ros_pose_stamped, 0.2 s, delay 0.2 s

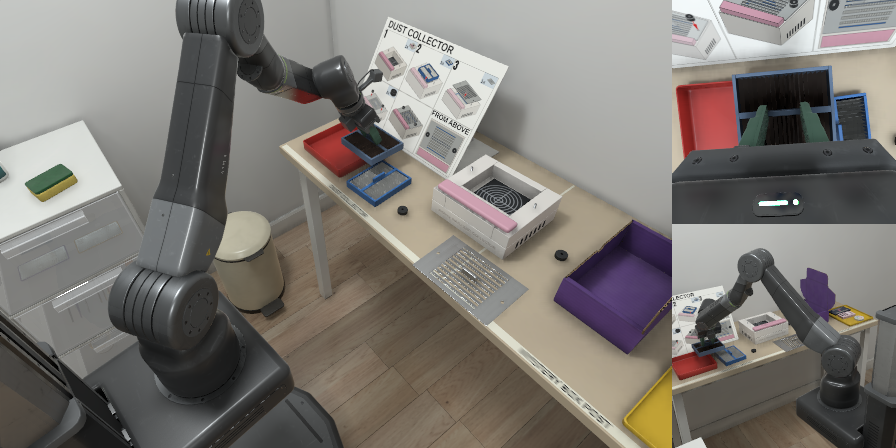R 715 208 90, 44 -6 -90, -12 -99 0, 39. Camera 25 -478 765, 43 55 -72, 73 -68 -7
pose: {position: {x: 0.7153, y: 0.2084, z: 0.0905}, orientation: {x: 0.973, y: -0.058, z: 0.225, w: 0.015}}
gripper: {position: 0.0390}

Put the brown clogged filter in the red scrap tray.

pose: {position: {x: 0.7137, y: 0.2156, z: 0.0903}, orientation: {x: 0.973, y: -0.058, z: 0.225, w: 0.015}}
gripper: {position: 0.0000}
